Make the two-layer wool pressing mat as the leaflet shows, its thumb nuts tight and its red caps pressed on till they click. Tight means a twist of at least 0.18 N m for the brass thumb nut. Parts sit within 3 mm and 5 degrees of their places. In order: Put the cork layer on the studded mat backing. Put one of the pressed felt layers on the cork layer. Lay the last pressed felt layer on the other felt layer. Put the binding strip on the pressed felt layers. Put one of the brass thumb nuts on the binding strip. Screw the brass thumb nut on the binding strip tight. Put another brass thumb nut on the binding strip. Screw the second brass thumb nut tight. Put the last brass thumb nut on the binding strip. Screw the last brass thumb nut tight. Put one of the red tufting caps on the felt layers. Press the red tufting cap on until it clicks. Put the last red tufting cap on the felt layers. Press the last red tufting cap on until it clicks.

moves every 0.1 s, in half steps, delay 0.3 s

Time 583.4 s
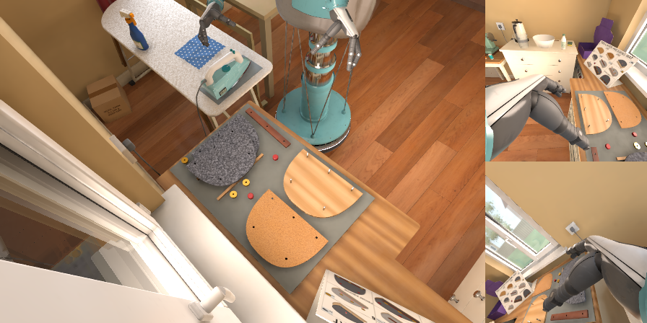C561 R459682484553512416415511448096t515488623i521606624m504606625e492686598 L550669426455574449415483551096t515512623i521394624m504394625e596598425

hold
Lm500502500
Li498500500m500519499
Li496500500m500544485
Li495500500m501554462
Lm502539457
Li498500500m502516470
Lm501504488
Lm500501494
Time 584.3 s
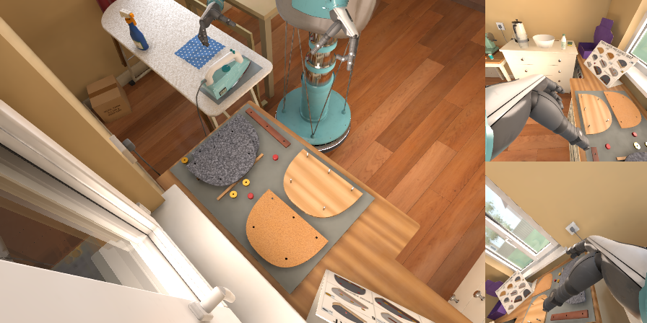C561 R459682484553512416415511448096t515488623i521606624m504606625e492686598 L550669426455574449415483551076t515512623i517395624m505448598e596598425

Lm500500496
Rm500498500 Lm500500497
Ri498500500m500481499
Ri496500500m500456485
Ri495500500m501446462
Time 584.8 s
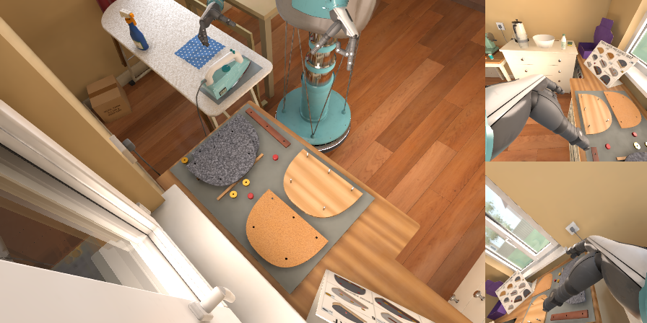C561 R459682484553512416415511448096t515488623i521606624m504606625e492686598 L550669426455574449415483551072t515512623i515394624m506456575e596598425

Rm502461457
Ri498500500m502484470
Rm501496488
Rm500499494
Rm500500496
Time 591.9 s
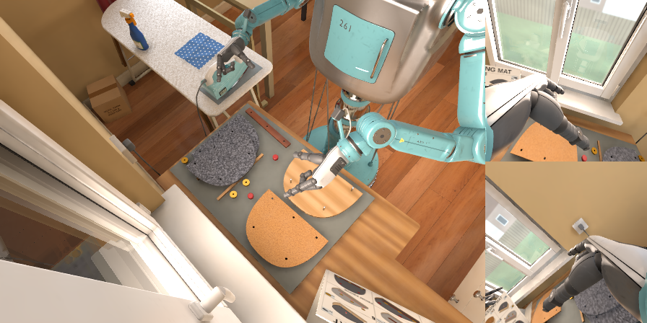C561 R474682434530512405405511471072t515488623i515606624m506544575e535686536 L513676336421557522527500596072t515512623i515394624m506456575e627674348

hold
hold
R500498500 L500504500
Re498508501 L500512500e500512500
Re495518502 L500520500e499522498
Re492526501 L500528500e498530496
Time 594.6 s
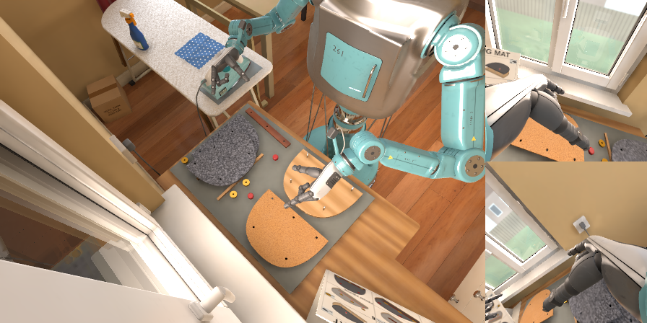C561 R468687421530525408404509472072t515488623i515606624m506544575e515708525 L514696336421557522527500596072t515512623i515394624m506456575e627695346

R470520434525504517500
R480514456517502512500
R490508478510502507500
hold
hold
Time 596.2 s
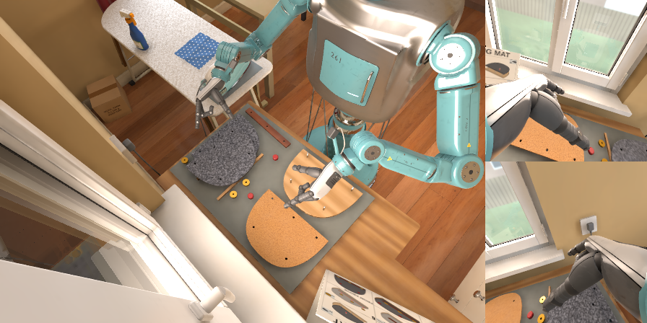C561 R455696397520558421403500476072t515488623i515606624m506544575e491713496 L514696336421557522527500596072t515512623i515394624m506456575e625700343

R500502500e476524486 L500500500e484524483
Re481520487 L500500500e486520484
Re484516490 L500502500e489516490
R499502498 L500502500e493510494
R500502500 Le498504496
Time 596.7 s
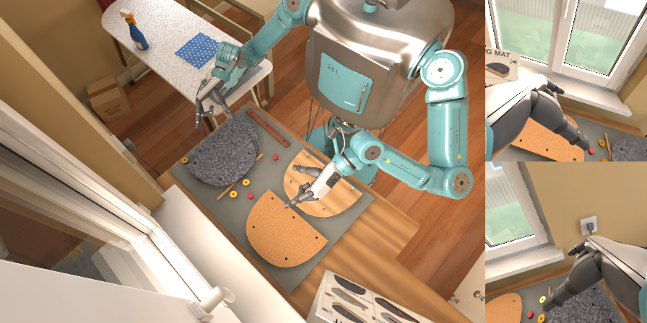C561 R455696397520557421403500476072t515488623i515606624m506544575e485720492 L514696336421557522527500596072t515512623i515394624m506456575e620707338

hold
R500500500
hold
hold
R510508489503488503500 L495514494494500492500
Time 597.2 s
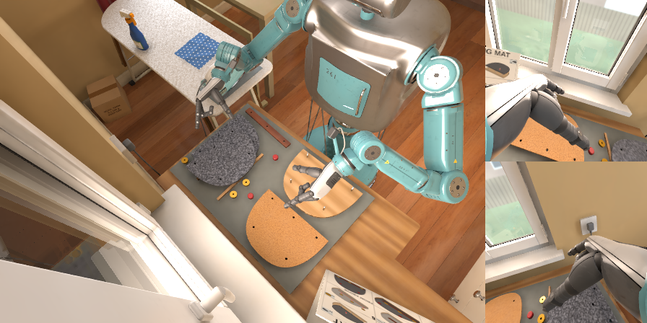C561 R455696397520557421403500476072t515488623i515606624m506544575e482722491 L514696336421557522527500596072t515512623i515394624m506456575e619709337

R522516477507476506500 L487528486489500481500
R537528459511460510500 L479546477482502471500
R549536447513448514500 L475560469478506462500
R558540439513440518500 L474562468480510456500
R562540437512438521500 L475556469486512458500
R562540437509438525500 L477550473487514462500
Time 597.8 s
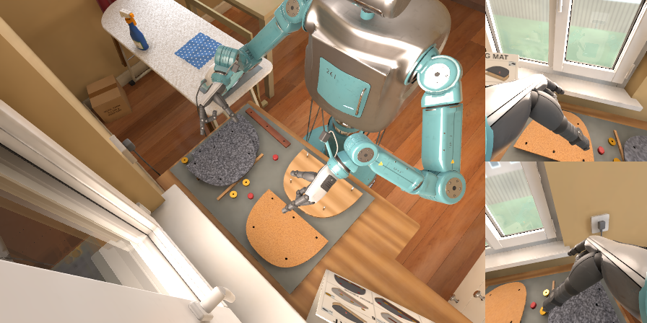C561 R460700392530562428408498460072t515488623i515606624m506544575e481721490 L511702333429568518528504596072t515512623i515394624m506456575e615708336

R563540436505438526500 L480548476491516465500
R566542437504440529500 L481542478493516466500
R566542437502440530500 L482540480495516469500
R568542437501442532500 L483536481497518473500
R568542437500442533500 L483534481497518475500
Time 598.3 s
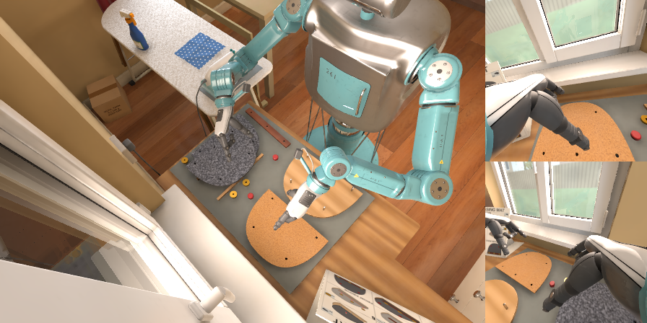C561 R476711377548576457444489418072t515488623i515606624m506544575e476716479 L506718325460591513541505591072t515512623i515394624m506456575e604703334

R571540438500444535500 L486532482499518474500
R571540438499444536500 L486530484500518476500
R572538437496446539500 L487526486500518480500
R572536437494448540500 L487522486501518482500
R575536438495450542500 L488520488501518482500
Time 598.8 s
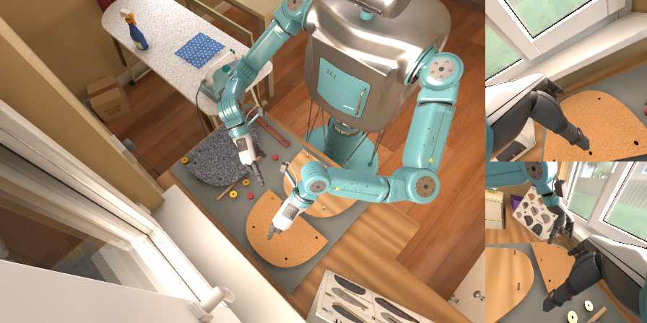C561 R494723361539590483498482402072t515488623i515606624m506544575e478712459 L503728320487598515555495583072t515512623i515394624m506456575e594698334

R574542440494452544500 L490520487501516482500
R573548443492454545500e548466430 L490526487502516484500
R567552448492460541500e540458438 L488528488501514487500
R547550463494472531500e529464456 L484532483500510491500
R527544477497484517500e519480474 L480532480500506496500
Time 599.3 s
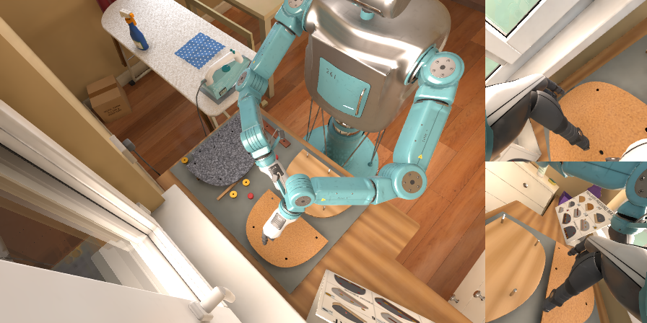C561 R512734345509599492550488414072t515488623i515606624m506544575e487705438 L501734316508598516566483573072t515512623i515394624m506456575e585694335

R511530491499492507500e508492488 L481528482
R504520498e501498497 L485520485
R500510500e496498502
Re499500503 L497502497
hold
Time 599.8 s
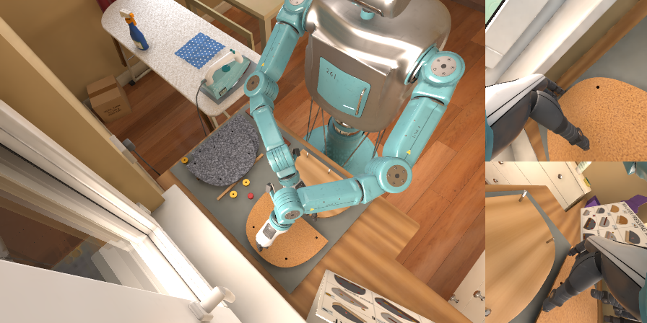C561 R522745336488599488570500428072t515488623i515606624m506544575e495697427 L497742312516597516570477567072t515512623i515394624m506456575e576692339

hold
hold
R500502500 L497502499
R498506501e496496502 L496506495
R497512499498502501500e494494501 L490512493
R496518500e496496502 L490516492
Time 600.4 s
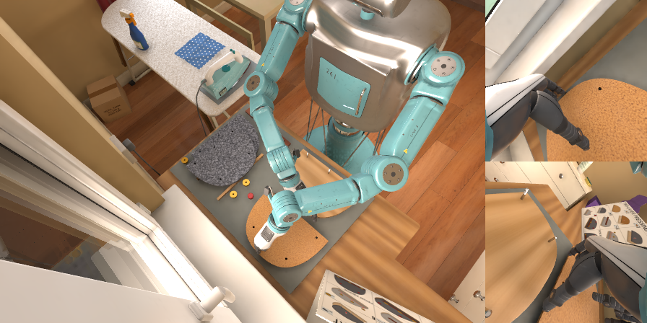C561 R522747336488599488570500429072t515488623i515606624m506544575e494697427 L495743311516597516570478567072t515512623i515394624m506456575e575692340

R498520501e500498500 L490518493
R498520501e502500499 L494518496
R499518498e501500497 L497520499
R499516498e503498497 L501518502
R496510495e502494495 L504512505
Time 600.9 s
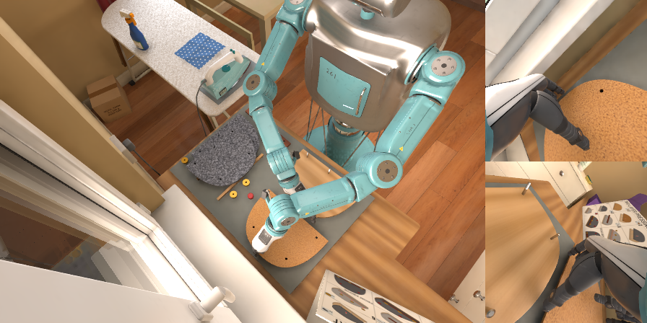C561 R521750336488598487569499428072t515488623i515606624m506544575e494696427 L493746309516597516570477567072t515512623i515394624m506456575e571691343

R493506494e504492494 L507506506
R492504493e503490492 L508504507
R493500494e501490493 L507500506
R496494495e498492496 L506496504
R497488497 L503488503
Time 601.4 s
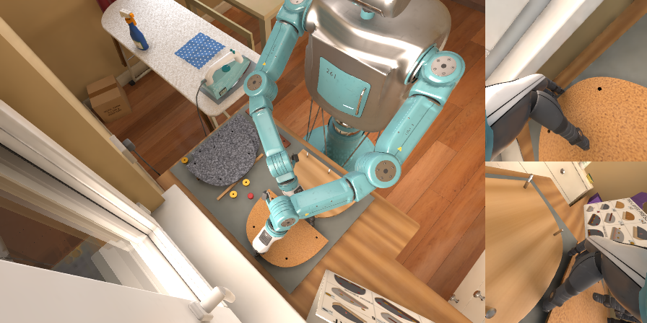C561 R521753336488598487569499428072t515488623i515606624m506544575e494695426 L494750310516597516570478568072t515512623i515394624m506456575e572693343

R498478501t498500500 L502478505501500497500i500505502
R501470506t497500500i498500500 L505470506i500506502
R505464511t496500500 L509464511503500497500i500507503
R508462512 L513460514505500496500i500507503
R507466510t496500500e480480505 L510466513505500496500i500508503
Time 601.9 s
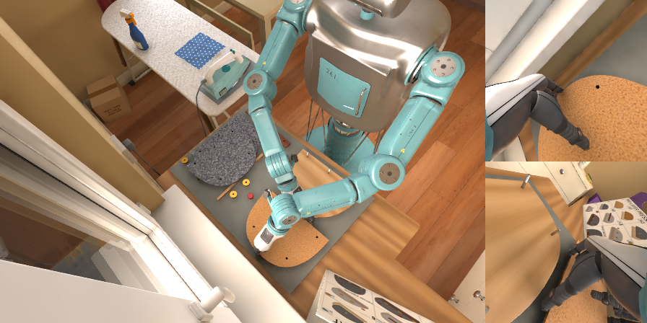C561 R520751335488598487569499428072t517488623i517606624m506544575e494693426 L495748311516597515570478568074t515512623i515390622m506456575e574693342

R505476506i498500500e486480502 L507478510i500509503
R499488503t495500500e492486501 L505490506503500497500i500509503
Ri497500500 L503496503
Li500509503
Ri497500500
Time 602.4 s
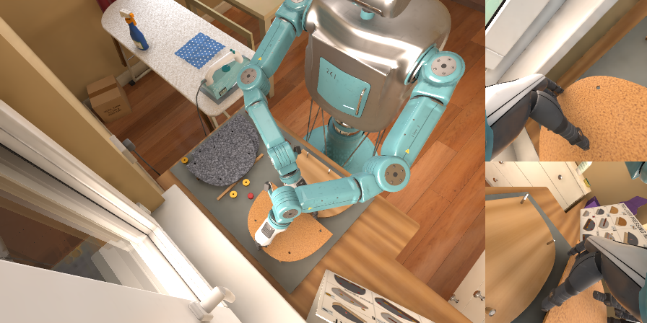C561 R523743338488598487569499428072t517488623i516605624m506544575e489689427 L497739313518597517570475567073t515512623i515392623m506456575e576691339

R497498497t496501500 Li500510503
Ri498501499
R500496504t495501500 L506500508i500511503
R508494514 L514496518505500496500
R521488528 L527490532507500492500i500510503e520500487
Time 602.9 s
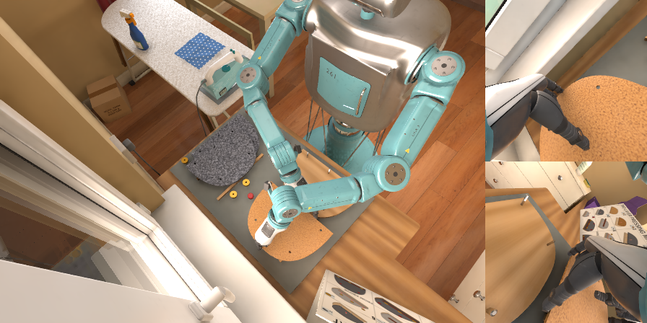C561 R523743338488598487569499428072t516488623i515605624m506544575e488688427 L497738313519597518569474567073t515512623i515392623m506456575e575690340

R536484545 L540482550510500489500
R547484560 L552480562510500489500
R555488568t494500499 L560486570511500491500i500511503
R558492570 L564492574
R561496571i498499500 L566498578505500496500
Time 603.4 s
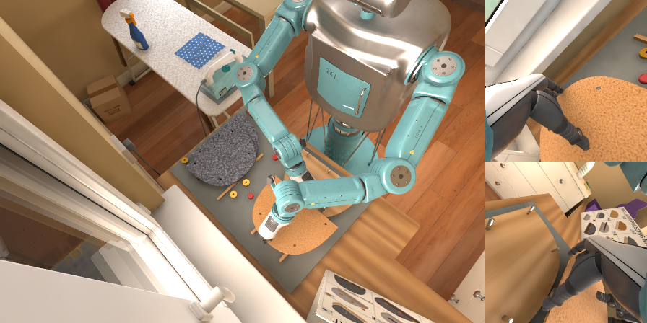C561 R528741344488598487569499428072t516488623i515606623m506544575e485688430 L502736319523595521568469566073t515512623i515393623m506456575e579691337

R559498572t494500500e492510512 L566500578
R559500572i498498500e497512508 L566502578i501511503
R553502564t493501500i498497500e501516506 L560504570
R543504551t494501500i498497501e504518505 L550508558i501511503
R526508534500500500500i498496501e506514504 L534510542i500512503
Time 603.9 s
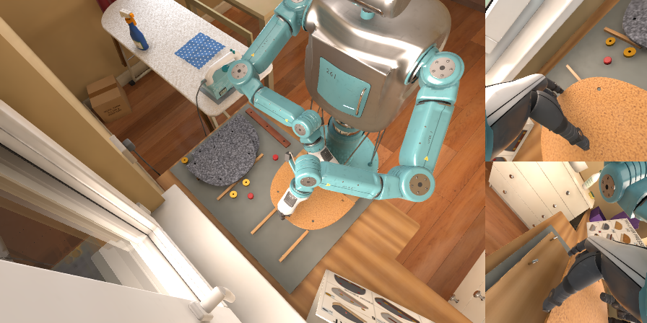C561 R544739363488598487569499428072t515487623i515606623m506544575e480690435 L518733338525593525567465565072t515512623i515394623m506456575e593697334

R511510515t495502500i498494501 L520512524i500513503
R501506502i498494501 L509510511i500514503
R497502497i498494501 Li501515503
Ri498494502
Rt495503501i498493502
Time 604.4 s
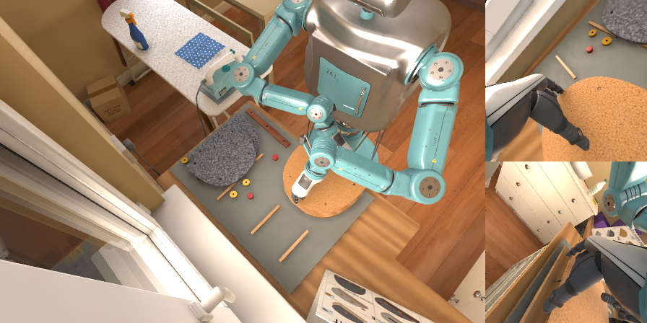C561 R555741375488598487570499428071t514486622i515602624m506544575e482694436 L528735350526593525567464565072t515512623i515395624m506456575e600701334

Rt495504501 Li500514503
Ri498494501
Ri498496500
Ri498497500
Ri498498500
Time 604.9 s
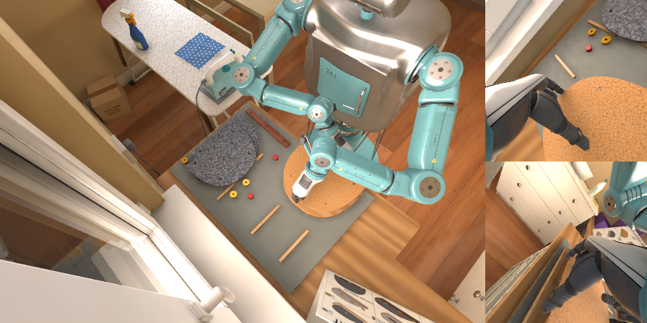C561 R555741375488599487570499428068t515487623i516597626m506544575e482695436 L528735350526593525567464565071t515512623i516397624m506456575e600702334

hold
Rt496502500i497499500
hold
Li499514503
hold
Rt496500500
hold
Ri497498500
Ri497499500 Li501514503
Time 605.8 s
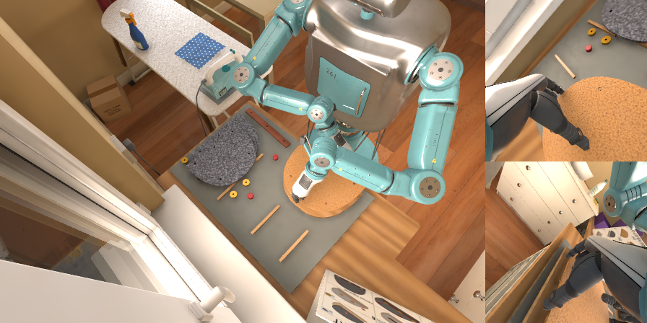C561 R555741375489599487570499429066t515489623i516597626m506544575e482695436 L528735350526593525567464565071t515512623i515396624m506456575e600702334

Rt496500499
Ri496499499
Ri496499499
Rt495499499i496500499
hold
Rt496499499i497499500
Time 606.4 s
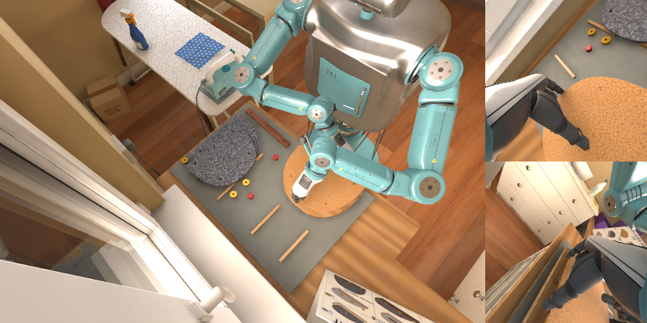C561 R555741375489599487570499429067t515489623i516597626m506544575e482695436 L528735350526593525567464565071t515512623i516396624m506456575e600702334

Rt496500499i497498500
Rt496501500
Rt496502500i497497500
hold
Rt497503501i498496501
Rt497504501
Rt497505501i498495501
hold
Rt496502499i497496500 Li499514503
hold
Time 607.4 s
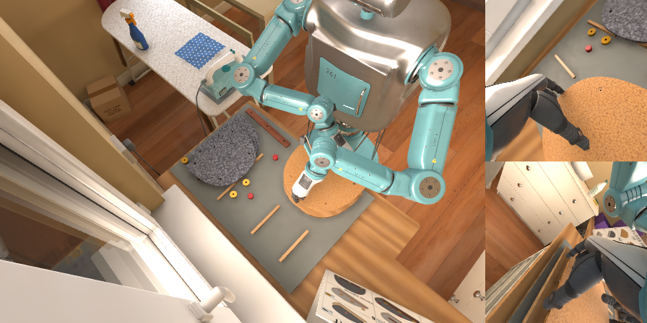C561 R555741375489599487570499429065t516490623i516597626m506544575e482695436 L528735350526593525567464565071t515512623i516397624m506456575e600702334

Ri497497500
Rt497501500
Rt497501501
Li500514503
hold
Rt497501499
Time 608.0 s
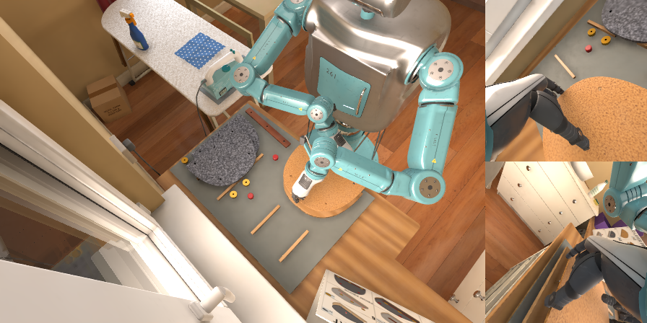C561 R555741375489599487570499429062t515493623i516596626m506544575e482695436 L528735350526593525567464565071t515512623i515396624m506456575e600702334

hold
hold
Rt497501500 Li501514503
Rt497501501
hold
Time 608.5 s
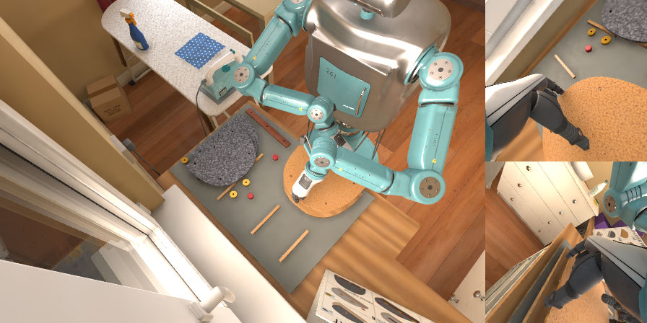C561 R555741375489599487570499429062t516493623i516596626m506544575e482695436 L528735350526593525567464565071t515512623i515397624m506456575e600702334

hold
Ri496497500
Rt497500499
Li499514503
hold
Ri497497500
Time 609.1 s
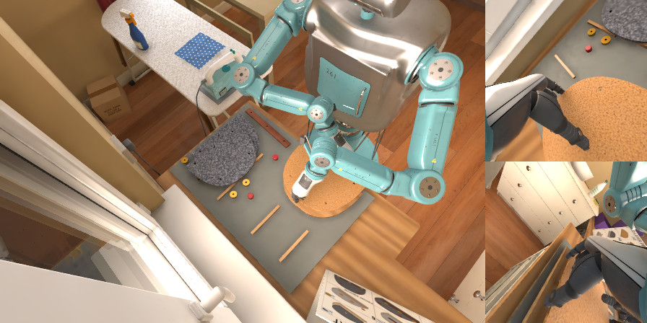C561 R555741375489599487570499429062t516493624i516596626m506544575e482695436 L528735350526593525567464565071t515512623i516397624m506456575e600702334

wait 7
Ri497496500
hold
hold
hold
Ri497497501
hold
Ri498496500
Rt498501500
Ri497498500
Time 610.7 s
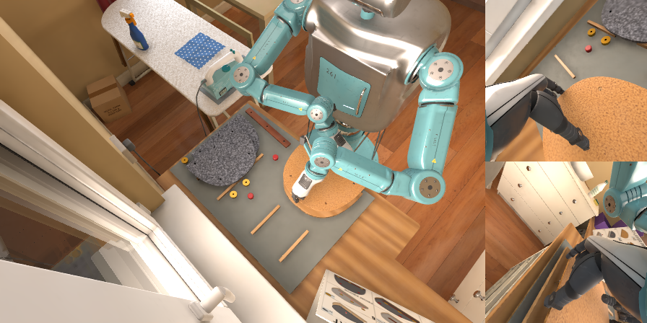C561 R555741375489599487570499429062t516492623i515595626m506544575e482695436 L528735350526593525567464565071t515512623i515396624m506456575e600702334

hold
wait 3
Ri496499499
hold
Ri496500499
Rt497500500i497499500
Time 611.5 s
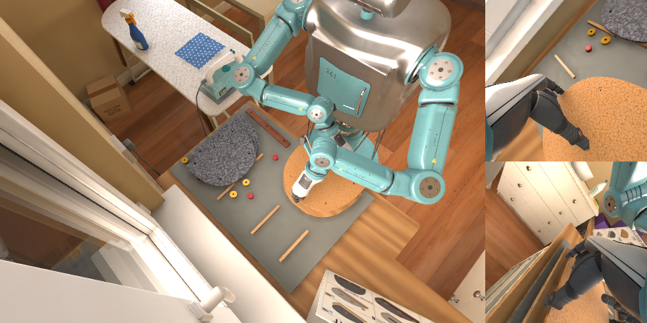C561 R555741375489599487570499429062t516493623i516595626m506544575e482695436 L528735350526593525567464565071t515512623i515397624m506456575e600702334

hold
Ri497498500
Ri497497500
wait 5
Ri497497501
hold
hold
Ri498497500
Ri498499499
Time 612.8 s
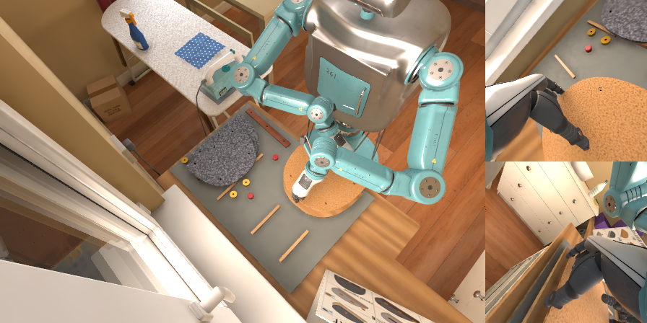C561 R555741375489599487570499429062t516493623i515596626m506544575e482695436 L528735350526593525567464565071t515512623i515397624m506456575e600702334

Ri497500499
Ri497501499
hold
hold
Ri497499500
Ri497498500
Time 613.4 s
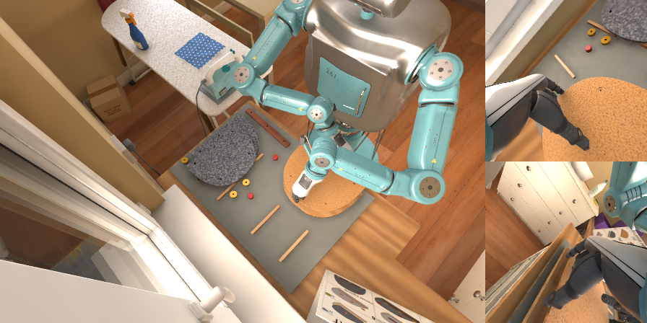C561 R555741375489599487570499429062t516493623i516597626m506544575e482695436 L528735350526593525567464565071t515512623i515397624m506456575e600702334

hold
hold
Ri497498500
hold
Ri496497500
hold
Rt496500500
Ri497496501
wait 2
Rt497500499i497497500
hold
Ri497499499
hold
Ri497499500
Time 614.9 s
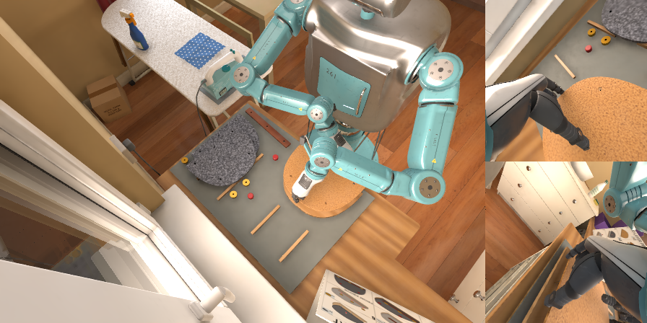C561 R555741375489599487570499429061t516493623i515595626m506544575e482695436 L528735350526593525567464565071t515512623i515397624m506456575e600702334

Rt497500500i497499500
Ri497498500
hold
hold
Li501514503
hold
hold
hold
Li499514503
Ri497498500
hold
hold
Ri497497500
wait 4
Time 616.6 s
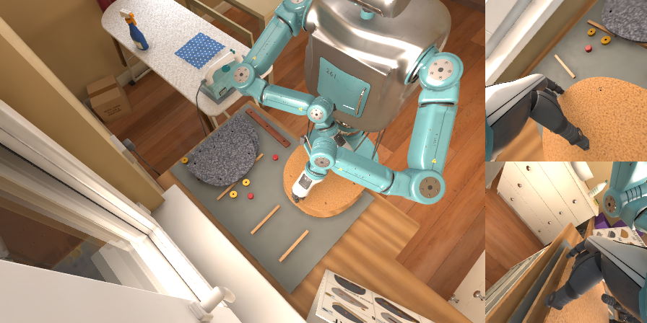C561 R555741375489599487570499429062t516493623i515595626m506544575e482695436 L528735350526593525567464565071t515512623i516397624m506456575e600702334

Rt498500500
Ri498497501
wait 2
Ri497497500
Rt498500500i497498500
Ri497499499
Ri497500499
Li499513503
Rt498500500i496500500
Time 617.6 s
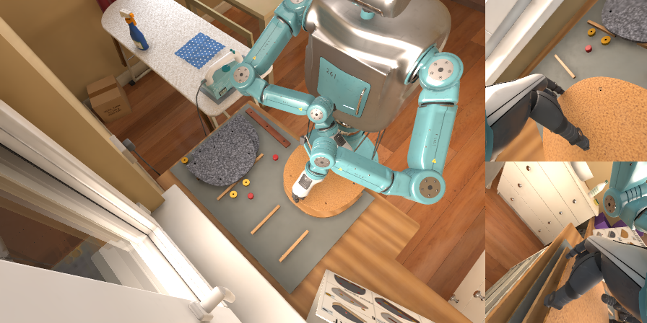C561 R555741375489599487570499429062t516493623i516595627m506544575e482695436 L528735350526593525567464565071t515512623i516397624m506456575e600702334

Ri496499500
hold
Rt499499500
hold
Rt499499499
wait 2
Rt499499500
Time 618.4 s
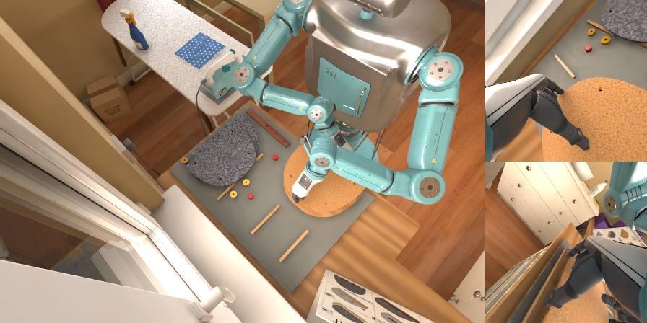C561 R555741375489599487570499429062t517493623i516597626m506544575e482695436 L528735350526593525567464565071t515512623i515397624m506456575e600702334

hold
Li500513503
hold
hold
hold
hold
hold
hold
hold
hold
hold
Ri496497500 Li500513503
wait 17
Ri497497500 Li499514503
hold
hold
hold
Ri497497500
hold
Ri497496501
hold
hold
hold
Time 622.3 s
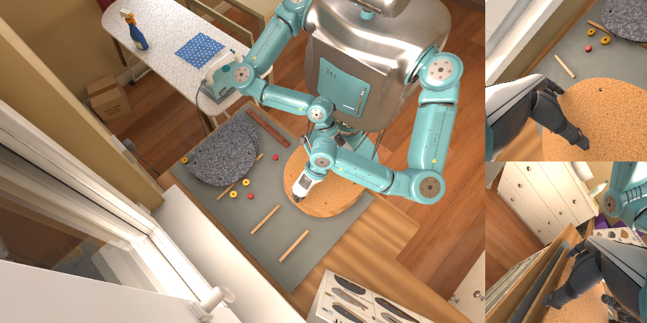C561 R555741375489599487570499429063t518493623i516597626m506544575e482694436 L528735350526593525567464565071t515512623i515397625m506456575e600702334

Ri496497500
Ri496498500
Ri496499499
hold
R492502493502504499500i496499499 L503508501505500496500
R493504490503506497500 L502514499506502493500
R492504488503506497500 L501516497506502493500
R492504488503506497500 L502514499506502493500
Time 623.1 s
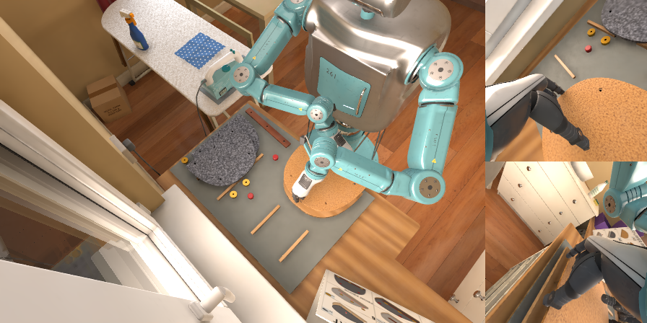C561 R555741375489599487570499429063t518493623i516597626m506544575e482694436 L528735350526593525567464565071t515512623i515397625m506456575e600702334

Ri496497501
Ri496496501
L503502503
hold
Rt498500500i497497500
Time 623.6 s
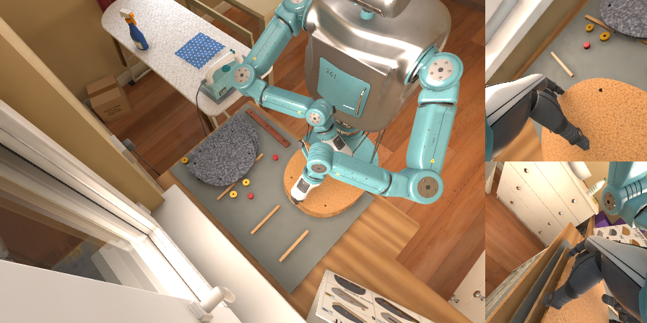C561 R556742374492599490569499428063t518493623i515598626m506544575e482695436 L528738349530591528566459562071t515512623i515397625m506456575e599702334

Ri497498500
Ri497499499
Ri496499499
hold
Rt497500500
hold
Ri497497500
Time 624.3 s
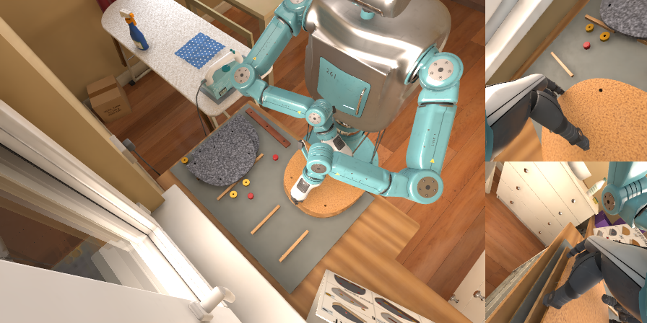C561 R556742374492599490569499428063t518493623i515599625m506544575e482695436 L528738349530591528567459562071t515512623i515397625m506456575e599702334

Ri497496501
Ri497495501
hold
hold
Ri497495500
hold
hold
Ri497496501
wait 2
Li500513503
hold
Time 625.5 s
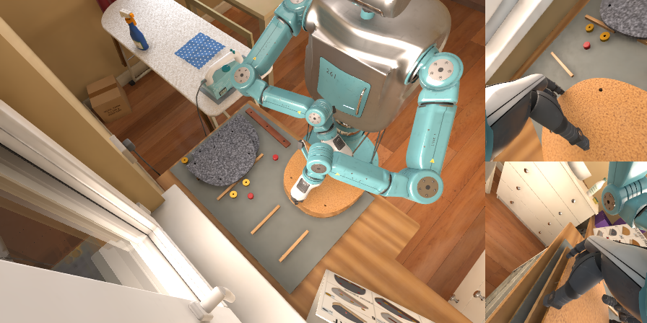C561 R556742374492599490569499428063t517492623i515596626m506544575e482695436 L528738349530591528567459562071t515512623i515397625m506456575e599702334

Ri497497500
hold
Ri497498500
hold
Ri497498500
Ri497498500
Ri497499500
hold
Ri497499499
Ri497499499
Ri497500499
Ri497499500
hold
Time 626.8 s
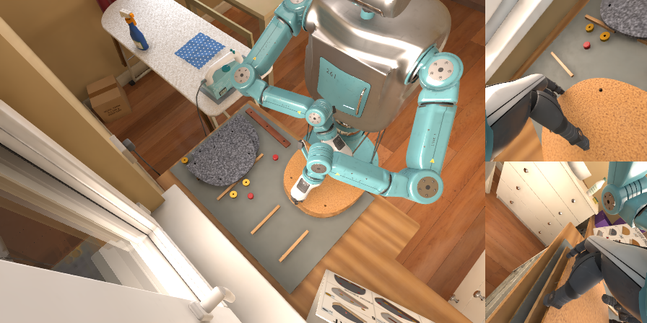C561 R556742374492599490569499428063t518493623i515597626m506544575e482695436 L528738349530591528566459562071t515512623i515397624m506456575e599702334

Ri497497500
hold
Ri498497500
Ri498496501
hold
Ri497495501
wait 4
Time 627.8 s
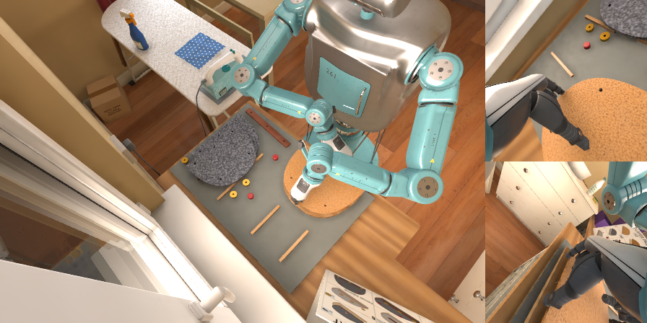C561 R555742374492599490569499428062t518493623i516596626m506544575e482695436 L528738349530591528566459562071t515512623i515397625m506456575e599702334

hold
hold
Ri496497500
hold
hold
Ri496498500
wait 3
Ri497498500
hold
hold
Rt499500500i497499500
hold
hold
Ri497499499
Rt498499499
hold
hold
Ri497498500
Ri497497501
